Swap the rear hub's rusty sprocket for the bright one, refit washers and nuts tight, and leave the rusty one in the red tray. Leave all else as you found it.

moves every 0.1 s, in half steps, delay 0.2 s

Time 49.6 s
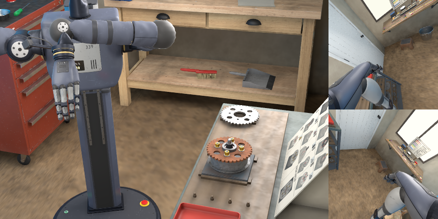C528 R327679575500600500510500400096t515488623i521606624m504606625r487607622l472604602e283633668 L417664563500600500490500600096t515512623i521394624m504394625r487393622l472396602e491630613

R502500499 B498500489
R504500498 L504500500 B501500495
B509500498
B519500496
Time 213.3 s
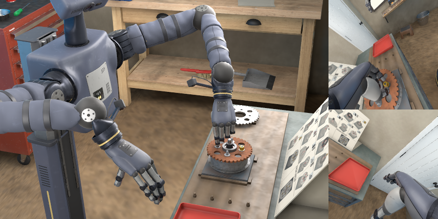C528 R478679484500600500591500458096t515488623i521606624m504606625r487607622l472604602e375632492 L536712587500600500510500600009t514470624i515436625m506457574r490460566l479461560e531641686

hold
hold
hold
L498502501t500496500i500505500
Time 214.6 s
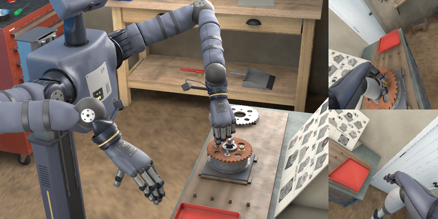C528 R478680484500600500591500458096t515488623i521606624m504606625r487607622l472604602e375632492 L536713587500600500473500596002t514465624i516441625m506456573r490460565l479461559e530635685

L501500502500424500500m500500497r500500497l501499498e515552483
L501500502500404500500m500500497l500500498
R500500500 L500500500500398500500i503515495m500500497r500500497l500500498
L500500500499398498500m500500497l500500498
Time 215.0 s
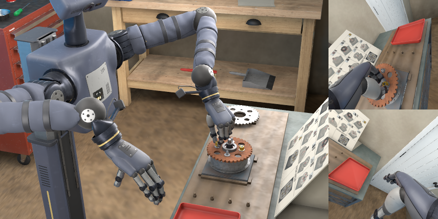C528 R478679484500600500591500458096t515488623i521606624m504606625r487607622l472604602e375632492 L536713587499600500433499574001t515464624i516441626m506456570r490460562l479460556e533644681

L500500500502398499500m500500497r500500497l500499498e503498399
L500500500502396499500e496484398
L499498498502396499500m500500497r500499498l500499498
L499498498503398501500e485494409
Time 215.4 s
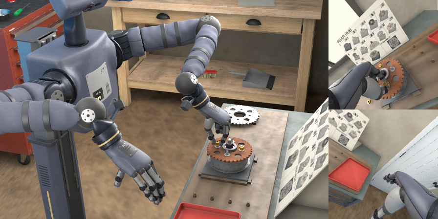C528 R478679484500600500591500458096t515488623i521606624m504606625r487607622l472604602e375632492 L536713587500600499400500496001t515465624i517442626m507456566r490460558l479460553e534644661

L498500501501398502500e477472414
L500498500500402500500t502487496m500499498r499499499l500499499e477476431
L500496500500418500500e481484449
L500498500501438502500e485488465
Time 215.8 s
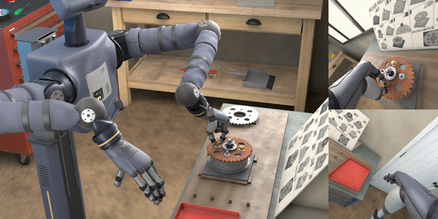C528 R478680484500600500591500458096t515488623i521606624m504606625r487607622l472604602e375632492 L536713587501600500430500429001t515465624i517442626m507456563r490459557l478459552e530641644

L500498500501466502500r500499499
hold
hold
L500500500500500500500
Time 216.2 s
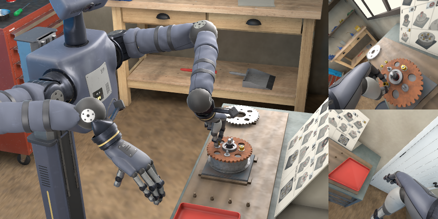C528 R478680484500600500591500458096t515488623i521606624m504606625r487607622l472604602e375632492 L536713587500600500453500412002t515465624i517442626m507455562r490458556l478458551e528639639

L500498500
L500494500
L500486500e496484502
L501478502500504500500e493470503
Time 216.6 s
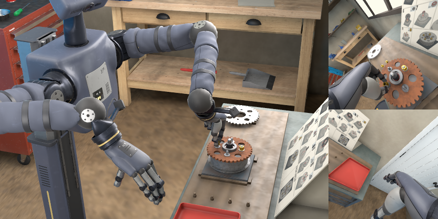C528 R478680484500600500591500458096t515488623i521606624m504606625r487607622l472604602e375632492 L536712587500600500453500412002t515465624i517442626m507455562r490458556l478458551e528639639

L504468505500516500500e491458510
L511462511500528500500e496458526
L525468524500542500500e504464550
L541480539500554500500
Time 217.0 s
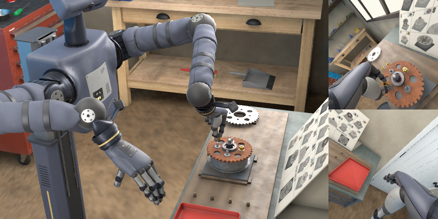C528 R478680484500600500591500458096t515488623i521606624m504606625r487607622l472604602e375632492 L537706588500600500443500418002t515465624i517442626m507455562r490458556l478458551e527631642

L551490548500566500500
L555498553500576500500
L555502553500582500500
L552506552500584500500t503487496i501513495r500499500
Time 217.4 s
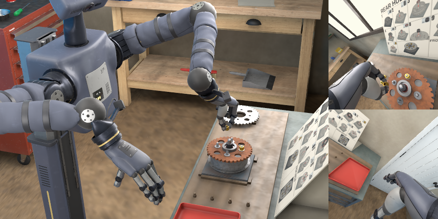C528 R478680484500600500591500458096t515488623i521606624m504606625r487607622l472604602e375632492 L547703598500600500412500453002t515465624i517442626m507455562r490458556l478458551e529628661

L551516548500584500500
L547528545500586500500
L543544540500586500500e483542609
L536556535498584501500
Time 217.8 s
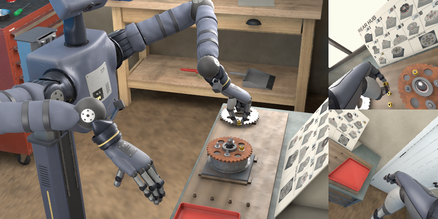C528 R478679484500600500591500458096t515488623i521606624m504606625r487607622l472604602e375632492 L558706608500600501401500516002t517465624i516443625m507455562r490457556l478458551e528633689

L530564529498578501500t499487495
L525566524498574501500
L520568517498566501500e497542523
L515570511498558501500e504550509
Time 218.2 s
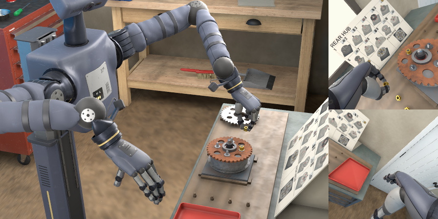C528 R478679484500600500591500458096t515488623i521606624m504606625r487607622l472604602e375632492 L565719615500600501427499569002t517465624i516442625m507455562r490457556l478458551e525642703

L509560507499540498500
L506542504499520498500
L501526502
L497512499
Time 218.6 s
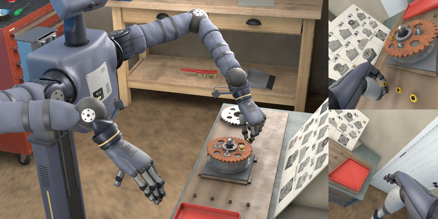C528 R478679484500600500591500458096t515488623i521606624m504606625r487607622l472604602e375632492 L567732616500600501452499588002t516465624i516442625m507455562r490457556l478458551e526650704

hold
L500502500
hold
hold
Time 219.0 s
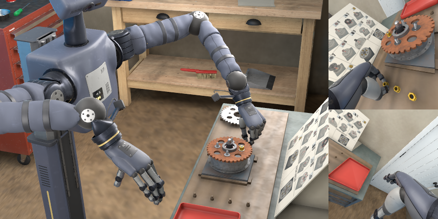C528 R478679484500600500591500458096t515488623i521606624m504606625r487607622l472604602e375632492 L567734616500600501452500588002t516465624i516442625m507455562r490457556l478458551e527651703

Lt500491498i502509497
L501500502500502500500t500497499i501503499
L501500502500500500500t500501500i500499500
L500500500t500502500i499498500
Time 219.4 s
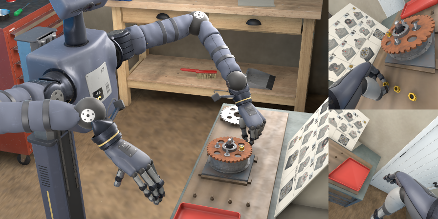C528 R478680484500600500591500458096t515488623i521606624m504606625r487607622l472604602e375632492 L567734616500600501453500588002t516466624i516442626m507455562r490457556l478458551e527651703

L500496500t500503500i499496500
L500488500500502500500t500503500i499496500
L501470497500512500500i499496500m500500501r500501501l500500501
L498454496500524500500t500501500m500501505r500502503l501502503
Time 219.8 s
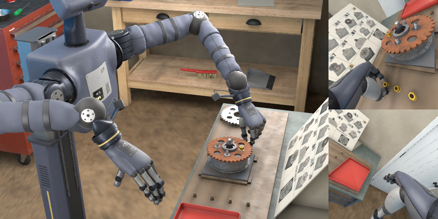C528 R478680484500600500591500458096t515488623i521606624m504606625r487607622l472604602e375632492 L567733616500600500452500588007t516469624i515439626m507455562r490457556l478458551e526651704

L496444491500540500500t499500500m500503506l500501503e496512510
L496440484500556500500m500500506r500502506l501502505e504534498
L493440479501570502500t499500500m500500503r500501505l500501503
R500500500 L490438472501582502500m500500502
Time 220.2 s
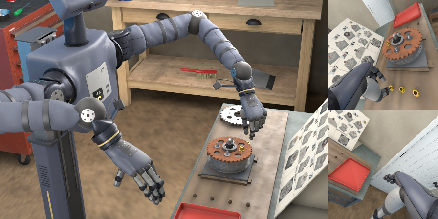C528 R478679484500600500591500458096t515488623i521606624m504606625r487607622l472604602e375632492 L566721614501600501479500598009t515470624i515436626m507457568r490459560l478460555e526653705

L486440462500590500500m500500502r500499503l500500502
L486446456500594500500r500500502
L483456451500594500500m500500502r500500502e529494390
L480468443501594502500m499500502l500500501e524490368
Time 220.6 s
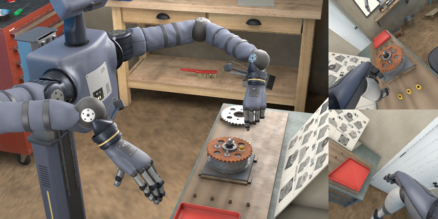C528 R478679484500600500591500458096t515488623i521606624m504606625r487607622l472604602e375632492 L564708607501600500543500590009t515470624i515436626m507457570r490459565l478461558e532655691

L480478437503594501500m499500502e512492354
L477490431502592499500m500500502r500500501l501500501e499490344
L476498432502586499500m500500502e483492347
L476506434502576499500
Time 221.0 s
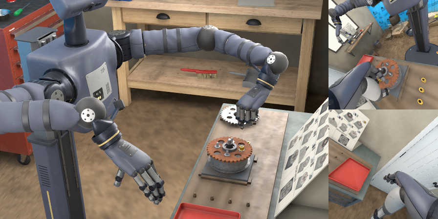C528 R478679484500600500591500458096t515488623i521606624m504606625r487607622l472604602e375632492 L560703594500600500591500541009t515470624i515436626m506457573r490460566l478461559e535654661

L481516445501562497500m500499501
L488530466501542497500
L495536483502524499500
L500534496502510499500
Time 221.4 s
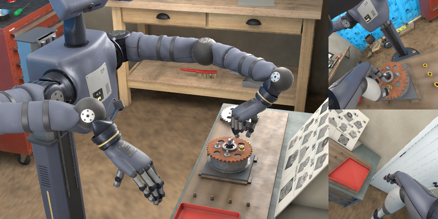C528 R478680484500600500591500458096t515488623i521606624m504606625r487607622l472604602e375633492 L555707582500600500600500494009t515470624i515436626m506456574r490460566l479461559e529656635

L500526500
L500518500
L500510500
hold
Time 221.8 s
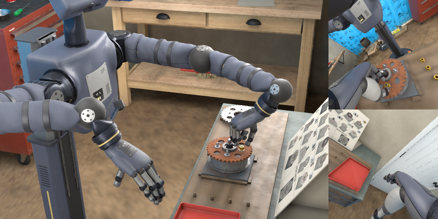C528 R478679484500600500591500458096t515488623i521606624m504606625r487607622l472604602e375633492 L555712581500600500600500492009t515470624i515436626m506456574r490460566l479461559e527659631

hold
hold
Li500499500
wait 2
L502506499t500496500i501505500
L502508499
L502510499t500496500
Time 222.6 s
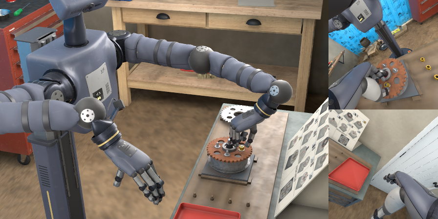C528 R478679484500600500591500458096t515488623i521606624m504606625r487607622l472604602e375633492 L555712581500600500600500492007t515469624i515437626m506456574r490460566l479461559e527659631

L504510498499494498500t500496500i501506500
L504510500499472498500t500496500i501506500
Re502500499 L504510500499446498500t500501500i500507500e530496572
L504508500500420500500i500505500e536492604
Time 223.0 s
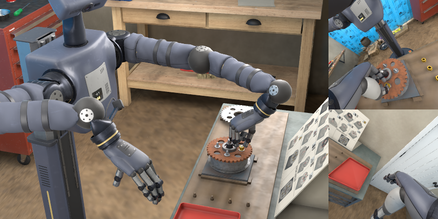C528 R478679484500600500591500458096t515488623i521606624m504606625r487607622l472604602e375633492 L555713581500600500600499500001t515465624i516442626m506456574r490460566l479461559e528659634

L502504504500402500500t500494498i500508497r500500499
L502500504498392501500t501489497i502512495m500500497r500500497l500500498
L503498503497390499500t501488497i502512495e513486629
L501498502497392499500t502487497i503514495m500500497r500500497l500500497e503468610
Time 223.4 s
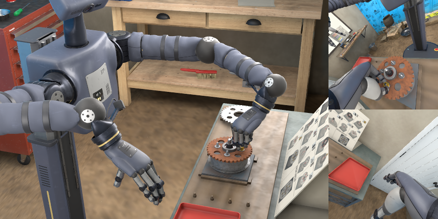C528 R478679484500600500591500458096t515488623i521606624m504606625r487607622l472604602e375633492 L555714581501600501571499570002t515465624i516442626m506456573r490460565l479460558e535658658

L501498502497396499500t502487496i503516494m500500497r500500497
R500500500 L499496503496410500500t502486496i503517494m500500497l500500498
L499496503496424500500t502485495i502518493m500500497r500500497l500499498e490432533
L500498500498430501500
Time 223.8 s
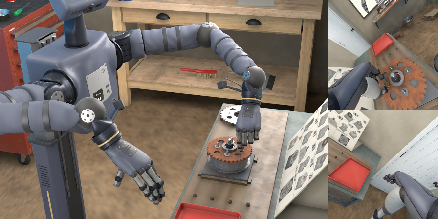C528 R478679484500600500591500458096t515488623i521606624m504606625r487607622l472604602e375633493 L555714581501600501508499600001t514464624i517442626m507456569r490460561l479460555e534651677

L500498500498436501500t503485495i502517494m500500497r500500497l501499498
L498496501497442499500
L498496501499454498500m500500497r500499497l500499498
R500500500 L500498500500476500500
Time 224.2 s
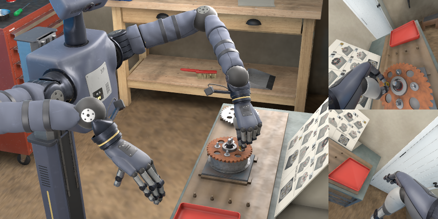C528 R478679484500600500591500458096t515488623i521606624m504606625r487607622l472604602e375632492 L555714581501600500464500593001t515464624i516442626m507456566r491460558l479459553e531634676

Lm500500497l500499498
Lm500499498r499499499
hold
hold
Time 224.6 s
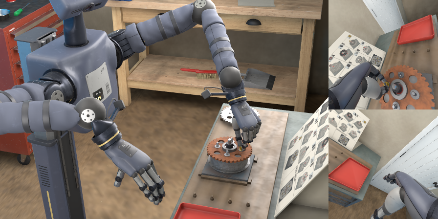C528 R478679484500600500591500458096t515488623i521606624m504606625r487607622l472604602e375633492 L555714581500600500458500591001t515465624i516442626m507455563r490458556l479458551e530630674

Lr500498499
L497496499
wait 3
L497494499t502491497i502510497
L497492499500504500500t500498500i500502500e505516511
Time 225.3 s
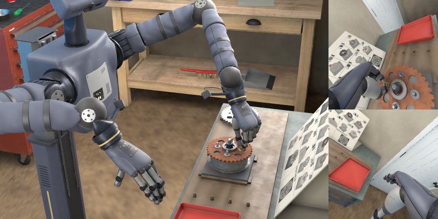C528 R478680484500600500591500458096t515488623i521606624m504606625r487607622l472604602e375633492 L555714581500600500458500591001t515465624i516442626m507455563r490457556l479458551e530630674

L497492499500524500500t500501500i500499500e514552527
L499496503500546500500t500502500i499498500e517580536
L502502506500560500500t500504500i499496500
L503502503500568500500t500506500i499492499m500500502r500501501l500501501
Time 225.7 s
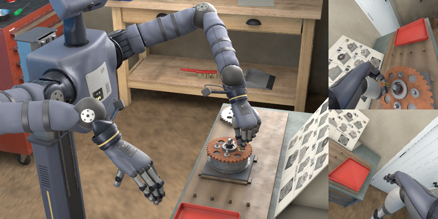C528 R478679484500600500591500458096t515488623i521606624m504606625r487607622l472604602e375633492 L555712581501600500474500597003t515466625i516441626m507455563r490457556l479458551e533640678

L503502501500574500500t500504500m500499504r500501502
L500502500500582500500i500496499m500500505r500502506l501502505
L498500501500592500500i500501500m500502507r500501504l500501503
L500500500500600500500r500502507l500502506e505528413
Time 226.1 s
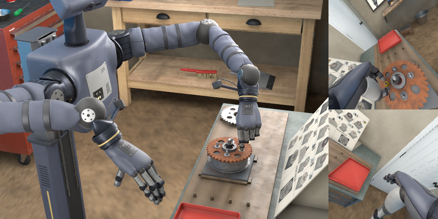C528 R478679484500600500591500458096t515488623i521606624m504606625r487607622l472604602e375633492 L555713581500600500537500593012t515471625i515433625m507455567r490459560l479460554e535654676

L499502498502602499500r500501505l500501504
L499502498502602499500m499500502l501501504
L499500498502600499500m499500502r500500502
L499500498502588499500m500500502
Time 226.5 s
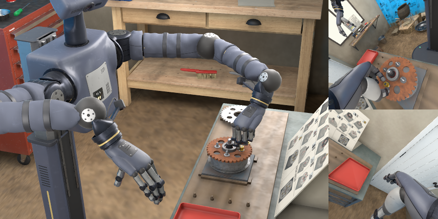C528 R478680484500600500591500458096t515488623i521606624m504606625r487607622l472604602e375632492 L555713581500600499586500550010t515471625i515436626m507457572r490460565l479461559e534660655

L500500500504572498500
L501500502504552498500
L502500504503532497500
L502500506503516497500i500497500
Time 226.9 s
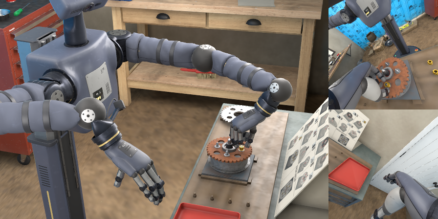C528 R478680484500600500591500458096t515488623i521606624m504606625r487607622l472604602e375632492 L555712580499600499600501496009t515471625i515438625m507457574r490460566l479461559e528660633

hold
Li500498500
hold
L499500498
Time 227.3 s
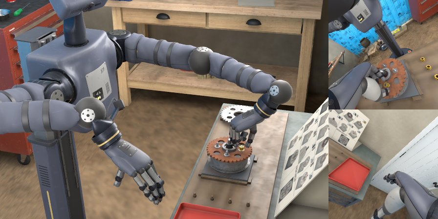C528 R478679485500600500591500458096t515488623i521606624m504606625r487607622l472604602e375632492 L555712581500600500600500491010t515471625i515436625m507457574r490460566l479461559e527660631

hold
L500502500t500494500i500503501
L500506500i500504500
L500508500t500494500i500505500
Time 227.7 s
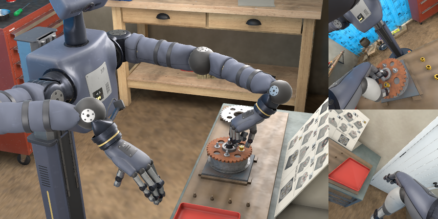C528 R478679484500600500591500458096t515488623i521606624m504606625r487607622l472604602e375633492 L555712581500600500600500492009t515470625i515436625m507457574r490460566l479461559e527660631

L502510499500498500500t500494500i500507500
L504508498500484500500t501499500i501506500e509496520
L504510500499460498500t500500499i501507499
L505510502499432498500i501508499
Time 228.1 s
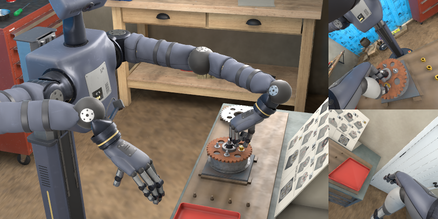C528 R478680484500600500591500458096t515488623i521606624m504606625r487607622l472604602e375633492 L554712581500600500600500496002t515465625i516441626m507457574r490460566l479461559e527659632

L503504503498408501500t501493498i501505498
L503502503498396501500t502487497i502511496m500500498r500500498l500499498e529494631
L503500503497392499500t502486497i502513495m500500497r500500497l500500497
L501500502497390499500i502515495m500500497
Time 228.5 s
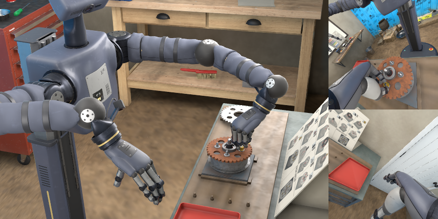C528 R478679484500600500591500458096t515488623i521606624m504606625r487607622l472604602e375633492 L555713581501600501578499562001t514464624i516441626m507457573r490460565l479461558e534659655

L501500502498390501500t502487496i503517494m500500497r500500497l501500497e498466603
L501500502498400501500t502486495m500500497r500500497
L501500502497416499500t502484495i503518493m500500497l501499498e492444547
L499500503497426499500m500500497r500500497l500500498
